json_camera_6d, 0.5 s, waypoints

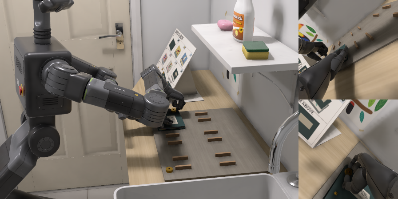R 109 56 1762, 3 92 39, 95 -15 28, 13, tips 16 27 107, 17 65 109, 6 45 63, -10 43 56, -22 42 51. L 0 148 1651, 24 87 43, -94 32 -11, 30, tips 56 -104 74, 26 -144 97, 4 -154 101, -18 -145 97, -40 -123 85. Base. Camera 1560, -3 -92 -40
{"right": {"position": [0.109, 0.056, 1.762], "rotation": [-0.311, -0.367, 0.877, 0.950, -0.147, 0.275], "gripper": 0.013, "thumb": [0.016, 0.027, 0.107], "index": [0.017, 0.065, 0.109], "middle": [0.006, 0.045, 0.063], "ring": [-0.010, 0.043, 0.056], "little": [-0.022, 0.042, 0.051]}, "left": {"position": [0.000, 0.148, 1.651], "rotation": [0.232, 0.379, -0.896, -0.941, 0.319, -0.109], "gripper": 0.030, "thumb": [0.056, -0.104, 0.074], "index": [0.026, -0.144, 0.097], "middle": [0.004, -0.154, 0.101], "ring": [-0.018, -0.145, 0.097], "little": [-0.040, -0.123, 0.085]}, "base": [0.000, 0.000, 0.000]}

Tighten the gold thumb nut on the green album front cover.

{"right": {"position": [0.111, 0.054, 1.763], "rotation": [-0.960, -0.083, 0.269, 0.279, -0.392, 0.876], "gripper": 0.018, "thumb": [0.017, 0.023, 0.106], "index": [0.017, 0.070, 0.107], "middle": [0.006, 0.043, 0.072], "ring": [-0.010, 0.040, 0.061], "little": [-0.021, 0.039, 0.058]}, "left": {"position": [-0.003, 0.157, 1.655], "rotation": [0.231, 0.380, -0.896, -0.956, 0.260, -0.136], "gripper": 0.015, "thumb": [0.056, -0.103, 0.074], "index": [0.026, -0.144, 0.097], "middle": [0.005, -0.129, 0.121], "ring": [-0.018, -0.144, 0.098], "little": [-0.040, -0.122, 0.086]}, "base": [0.000, 0.000, 0.000]}
